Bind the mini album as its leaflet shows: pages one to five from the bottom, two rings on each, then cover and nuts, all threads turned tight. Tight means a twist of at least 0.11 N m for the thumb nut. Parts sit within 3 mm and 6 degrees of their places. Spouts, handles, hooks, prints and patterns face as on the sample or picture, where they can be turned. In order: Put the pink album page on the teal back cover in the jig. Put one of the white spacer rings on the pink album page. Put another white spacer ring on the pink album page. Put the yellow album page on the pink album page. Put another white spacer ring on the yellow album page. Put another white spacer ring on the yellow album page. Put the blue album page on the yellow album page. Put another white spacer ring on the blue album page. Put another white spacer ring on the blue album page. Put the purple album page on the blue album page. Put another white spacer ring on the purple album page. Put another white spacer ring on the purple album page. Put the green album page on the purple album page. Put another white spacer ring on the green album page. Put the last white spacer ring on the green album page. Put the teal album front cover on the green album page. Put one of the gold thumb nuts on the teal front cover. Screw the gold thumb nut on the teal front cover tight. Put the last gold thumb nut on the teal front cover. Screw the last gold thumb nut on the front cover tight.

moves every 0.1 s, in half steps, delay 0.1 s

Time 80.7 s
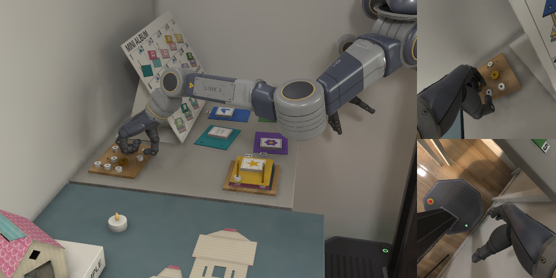C527 R612658588562576482424564508096t515488623i521606624m504606625r487607622l472604602e675616584 L453645506500600500599500484012t517472606i517434607m506457574r490460566l478461559e540588452

L502512500
L502510502
L502504502
hold
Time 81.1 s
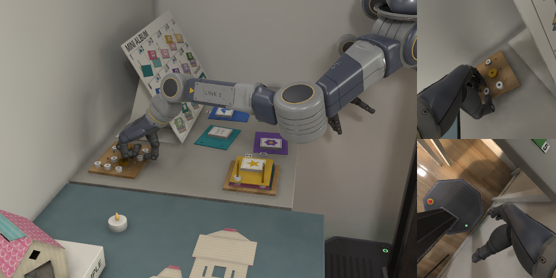C527 R612658588562576482424564509096t515488623i521606624m504606625r487607622l472604602e675616584 L453647506500600500599500484012t517472606i517434607m506457574r490460566l478461559e540590453

Lt500496500i500504500
Lt500495500
Li500504500
Li500505500
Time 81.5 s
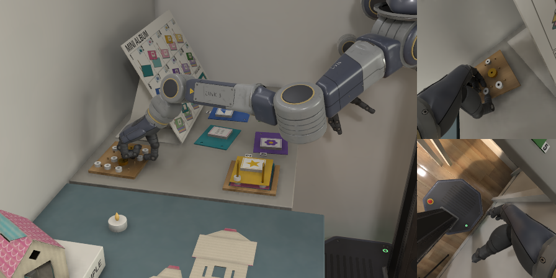C527 R612658588562576482424564508096t515488623i521606624m504606625r487607622l472604602e675616584 L453647506500600500599500484007t517469606i518437607m506457574r490460566l478461559e540590452

hold
Lt500499500i500504500
Lt500501499i500501499
Lt501499498i501502498m500500499r500500498l501500499
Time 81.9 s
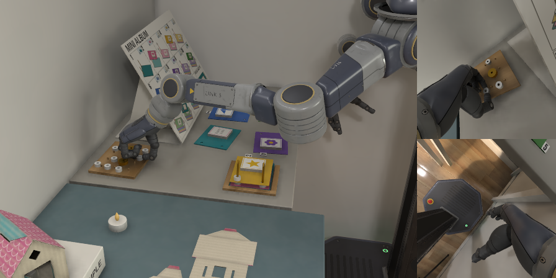C527 R612658588562576482424564508096t515488623i521606624m504606625r487607622l472604602e675616584 L453647506500600500599500484004t517467606i518440608m506457574r490460566l478461559e540590452

Lt501496497i501504497m500500497r500500497l501500497
hold
Lt500495499i500505499m500500497r500500497
Li501506498m500500497r500500497l501500498
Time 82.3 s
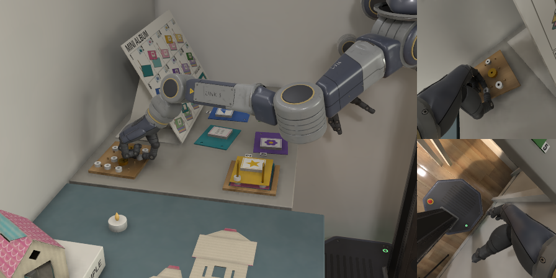C527 R612658588562576482424564508096t515488623i521606624m504606625r487607622l472604602e675616584 L453647506500600500599500484003t518467605i518440607m507457571r490460563l479461557e540590452

Lm500500497l501499498
Lt500494498i501507497m500500497r500500497l500499498
Lm500500497l500500498
L502496502m500500497r500499497l500500498
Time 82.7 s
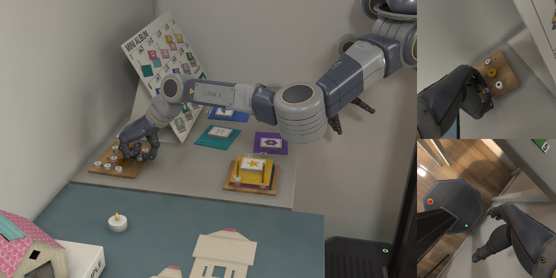C527 R612658588562576482424564508096t515488623i521606624m504606625r487607622l472604602e675616584 L453647506500600500599500484003t518467606i518441608m507456568r490460560l479460554e540590452

L502484500
L500466500m500500497r500499498l500499498e497480494
L502442500e493468493
L510424499500498500500m500499498r500499498e498462486
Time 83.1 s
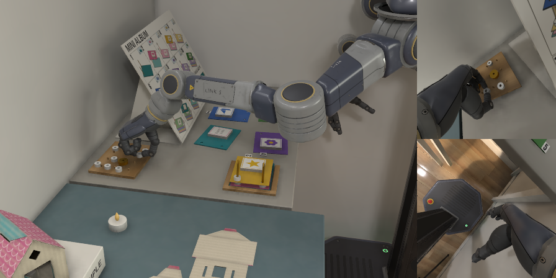C527 R612658588562576482424564509096t515488623i521606624m504606625r487607622l472604602e675616584 L453642506500600500599500484003t518467606i518441608m507456564r490459558l479459552e540586451

L533424490500492500500e511464472
L558438479500486500500
L581464468500480500500
L596486462500476500500e554502447
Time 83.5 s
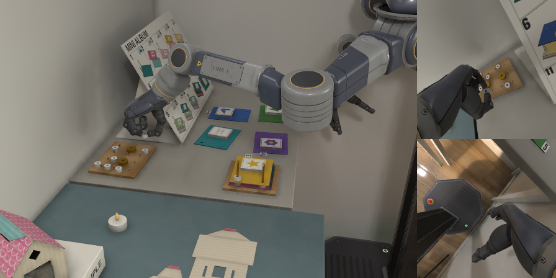C527 R612658588562576482424564508096t515488623i521606624m504606625r487607622l472604602e675616584 L462628503499600500600500492003t518467606i518441608m507456563r490458556l478459551e545581443

L604498461500474498500e558502448
L606500463500474498500e561508454
L606498463500474498500e563510458
L604498461500474498500e564506462
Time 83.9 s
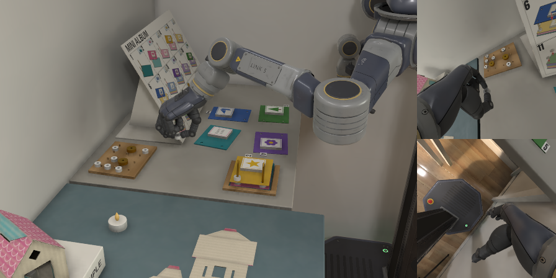C527 R612658588562576482424564508096t515488623i521606624m504606625r487607622l472604602e675616584 L484627494499600500599501511003t518467606i518441608m507456563r490458556l478459551e559582432

L604500461500474498500e566506466
L606500461500476498500e569506471
L606498461500476498500e575508473
L604498463500474498500e576508476
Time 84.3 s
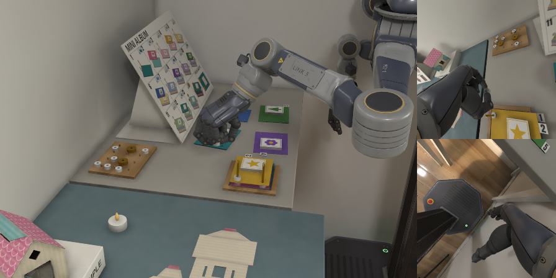C527 R612658588563576482424564508096t515488623i521606624m504606625r487607622l472604602e675616584 L507627485500600500595500530003t518467606i518441608m507456563r490458556l478459551e575584425

L597500466500476498500e572506483
L583502470500480498500e571506487
L554512481500486498500e550506494
L525520493
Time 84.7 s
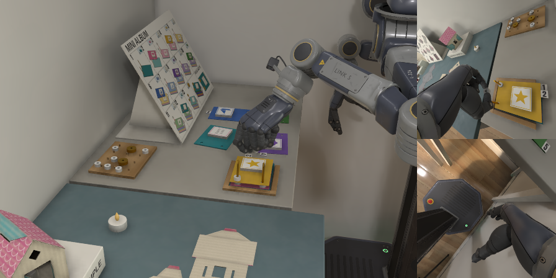C527 R612658588562576482424564509096t515488623i521606624m504606625r487607622l472604602e675616584 L526627478500600500589500545003t518467606i518441608m507456563r490458556l478459551e590585422

L508514499
hold
L502500502
hold
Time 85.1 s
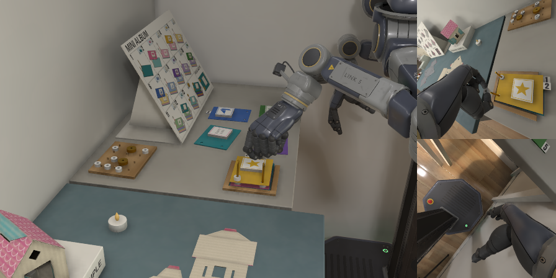C527 R612658588562576482424564509096t515488623i521606624m504606625r487607622l472604602e675615584 L528629477500600500589500546003t518467606i518441608m507456563r490458556l478459551e592586422

L502500500
L500506500
L500514500
L500516500
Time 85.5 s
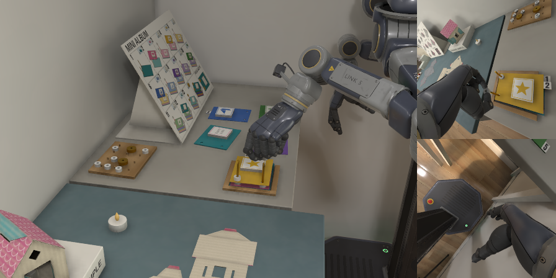C527 R612658588562576482424564509096t515488623i521606624m504606625r487607622l472604602e675615584 L528631477500600500589500546003t518467606i518441608m507456563r490458556l478459551e592586422

L500512500
L500508502
L500506502
hold
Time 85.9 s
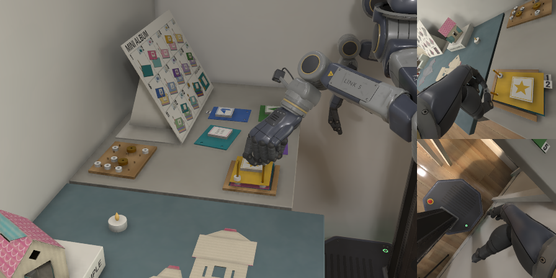C527 R612658588562576482424564509096t515488623i521606624m504606625r487607622l472604602e675615584 L527633477500600500589500546003t518467606i518441608m507456563r490458556l478459551e593587423

hold
hold
L502510502
L502522502
L500530502
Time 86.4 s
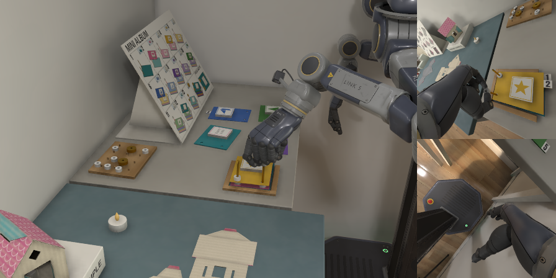C527 R612658588562576482424564509096t515488623i521606624m504606625r487607622l472604602e675615584 L528635477500600500589500546003t518467606i518441608m507456563r490458556l478459551e593589423

L500532500
L500534500e504508501
L502532500e502504502
L502522502
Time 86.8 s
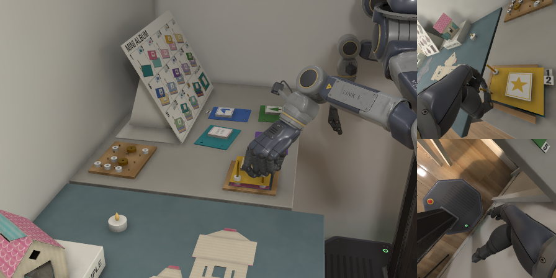C527 R612658588562576482424564509096t515488623i521606624m504606625r487607622l472604602e675616584 L527643477500600500589500546003t518467606i518441608m507456563r490458556l478459551e594591423

L502512502t500496498i501505497r499499500l500499500
L500506502t500499499i500502499r500499500
Lt500501500i500499500r500501500l500501500
Lt500503501i500498500r500501500l500501500
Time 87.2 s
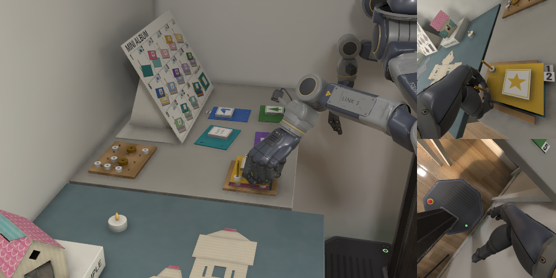C527 R612658588562576482424564509096t515488623i521606624m504606625r487607622l472604602e675616584 L527645477500600500589500546004t518467606i518441608m507456563r490457556l478458551e595591424

Lt500504500i500497500
Lt500505501i500496500
Lt500502500i499496500m500501502r500500502l501500502
Lm500501506r500501504l501501503
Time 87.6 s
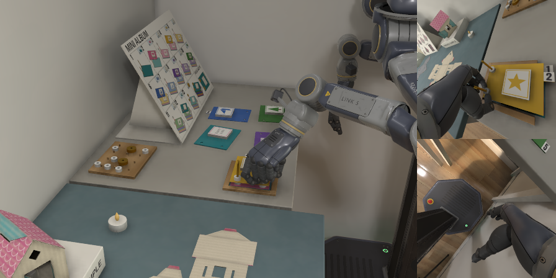C527 R612658588562576482424564509096t515488623i521606624m504606625r487607622l472604602e675616584 L527645477500600500589500546010t518471607i518437608m507456563r490459556l478459551e595591424

hold
Lm500500506r500501506l500501505
Lm500500506
Lr500500504l500500504
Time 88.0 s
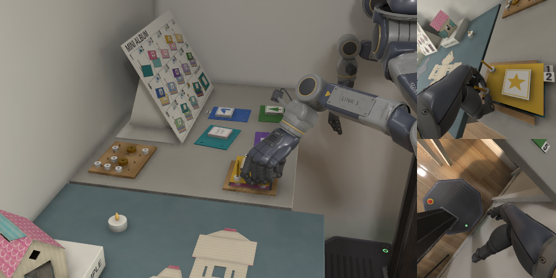C527 R612658588562576482424564509096t515488623i521606624m504606625r487607622l472604602e675616584 L527645477500600500589500546010t518471607i517435608m507457570r490460562l478461556e595591424

Lr500500502
L502496500r500500502
L502484500l501500501
L500468502
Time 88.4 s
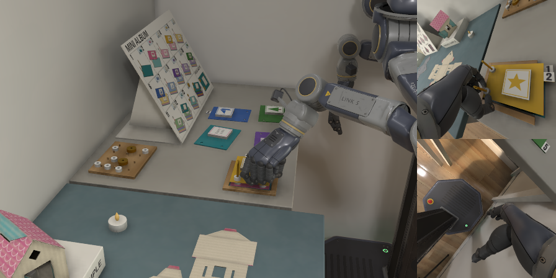C527 R612658588562576482424564509096t515488623i521606624m504606625r487607622l472604602e675616584 L528645477500600500589500546010t518471607i517435608m507457574r490460565l478461559e595591424

L500446502
L500430504t500504500i500496500
L497434529500504500500t499511501i499488499m500500501e448482500
L491450556500510500500t497516506i498483505e413490511
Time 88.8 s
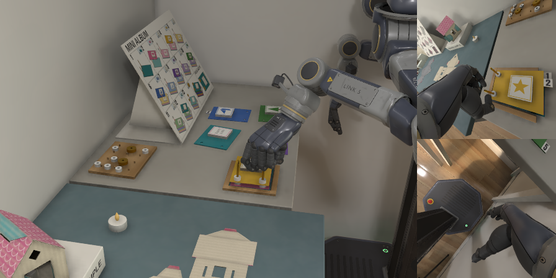C527 R612658588562576483424564509096t515488623i521606624m504606625r487607622l472604602e675616584 L527632478500600500589500546013t518473607i517433608m507457574r490460566l479461559e589587423

L486476580500516500500i498487505e389504530
L482498599500520500500t498508504e377512546
L481506605500520500500t499503501
L481506607500520500500
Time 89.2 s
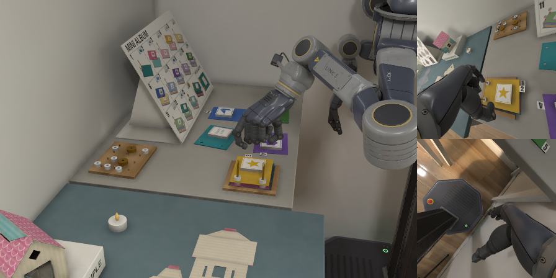C527 R612658588562576483424564509096t515488623i521606624m504606625r487607622l472604602e675616584 L524628496500600500594500535036t515488612i515418613m507457574r490460566l479461559e563589432

L483504607500520500500
L483504607500520500500t501500500e408504584
L483504607500522502500e420498585
L483506605500522502500e434500585
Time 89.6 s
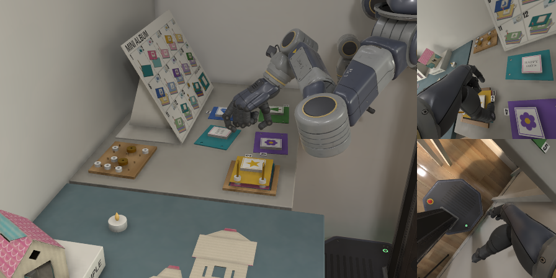C527 R612658588562576483424564509096t515488623i521606624m504606625r487607622l472604602e675616584 L520630520501600500598500520036t515488612i515418613m507457574r490460566l479461559e542591451

L483506605500520500500e444500586
L483504605500520500500e452498585
L485504605502522502500e462496583
L485504605502522502500e468492581
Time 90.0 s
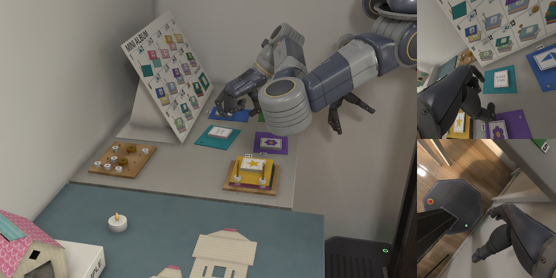C527 R612658588563576482424564508096t515488623i521606624m504606625r487607622l472604602e675616584 L515631543501600499600500504036t515488612i515418613m507457574r490460566l479461559e531591470

L483504605502522500500e474490582
L481504603502520500500e482494579
L482506599502520502500e487494576
L485512591502518502500e492494567
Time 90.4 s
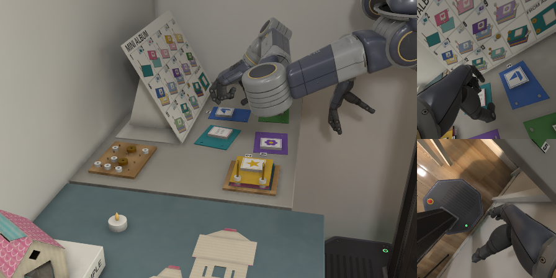C527 R612658588562576482424564508096t515488623i521606624m504606625r487607622l472604602e675616584 L511632566501600499599499488036t515488612i515418613m507457574r490460566l479461559e527589488

L490524566500514502500
L493534539500508502500
L498536516
L500530502
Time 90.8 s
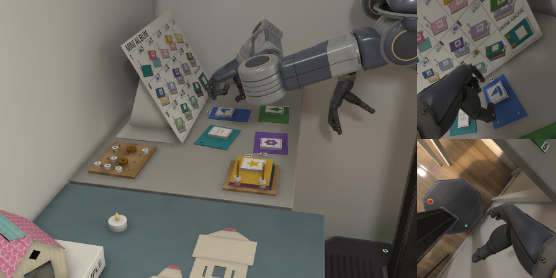C527 R612658589562576482424564508096t515488623i521606624m504606625r487607622l472604602e675615584 L509638579500600499598500479036t515488612i515418613m507457574r490460566l479461559e527591496

L500518498
hold
hold
hold
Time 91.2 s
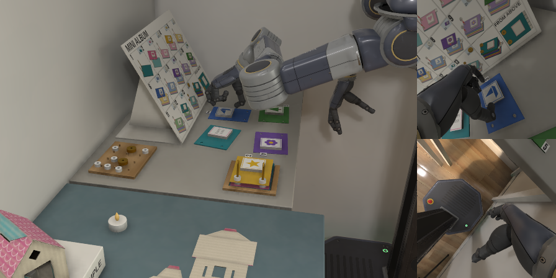C527 R612658588562576482424564508096t515488623i521606624m504606625r487607622l472604602e675615584 L509642579500600499598500480036t515488612i515418613m507457574r490460566l479461559e528592496

hold
hold
L502498498
hold
L502498498
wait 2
L502508500
L502518500
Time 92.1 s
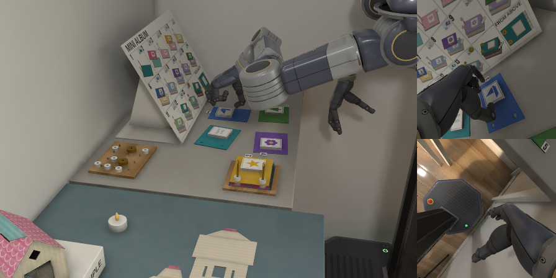C527 R612658588562576482424564508096t515488623i521606624m504606625r487607622l472604602e675615584 L509642579500600499598500480036t515488612i515418613m507457574r490460566l479461559e528592495

L502520500
L502516500
L502516498
L502514498e500500498
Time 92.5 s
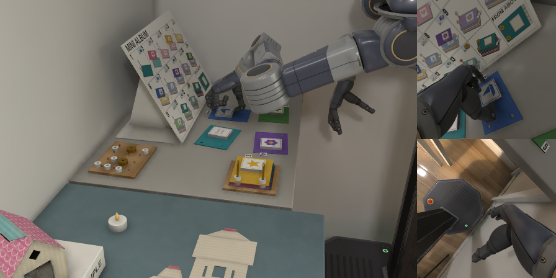C527 R612658588562576482424564508096t515488623i521606624m504606625r487607622l472604602e675615584 L509647579500600499598500480036t515488612i515418613m507457574r490460566l479461559e529595495

L502512498
L502512500
L500514500
Lt501495495i501505495
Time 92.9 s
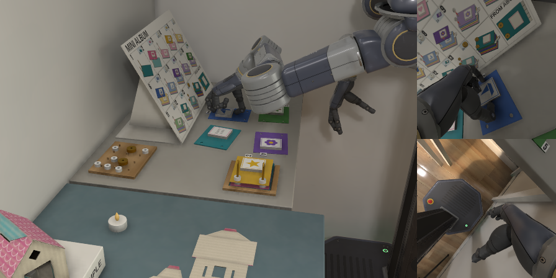C527 R612658588562576482424564508096t515488623i521606624m504606625r487607622l472604602e675616584 L509647579500600500598500480036t515488612i515418613m507457574r490460566l479461559e528594495

hold
Li501505496
Lt500500499i501505499
L504502498t500499500i500501500
